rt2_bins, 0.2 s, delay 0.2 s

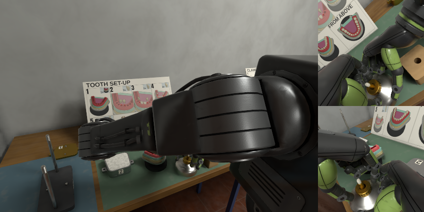R 332 113 26, -58 53 -62, 67 74 0, 47, tips 17 4 124, 16 88 125, 6 44 70, -10 41 62, -21 40 56. L 324 118 50, 0 -1 -100, -99 -16 0, 25, tips 15 -19 124, 15 -75 125, 6 -43 74, -10 -40 66, -21 -39 60. Base. Camera -128 350 482, 89 -22 -41, -23 -97 4

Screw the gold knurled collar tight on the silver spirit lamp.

0 128 128 128 128 128 128 139 128 128 128 128 128 128 128 128 128 128 128 128 128 128 128 128 128 128 129 128 128 204 128 125 128 128 131 128 128 128 128 128 128 128 128 128 128 128 128 128
